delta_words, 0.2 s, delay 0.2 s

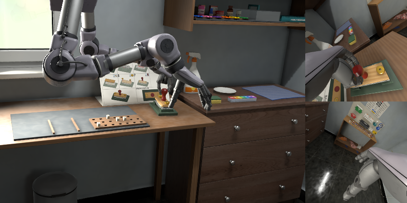R 140 341 1108, 0 100 0, 99 0 15, 96, tips 15 -12 123, 26 105 124, 5 106 125, -16 106 122, -40 102 103. L 93 494 1863, 0 100 -2, -87 -1 -49, 38, tips 15 -21 124, 23 -73 125, 5 -73 125, -11 -41 63, -27 -38 57. Base. Camera 1413, 2 29 96, 100 -6 0

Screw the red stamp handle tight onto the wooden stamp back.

R right 0t500500500 L right 2 down 1 away 1 tipaway 1 ccw 53 tipleft 1 open 1t500501500i500501500m500500500r500501503l500501502
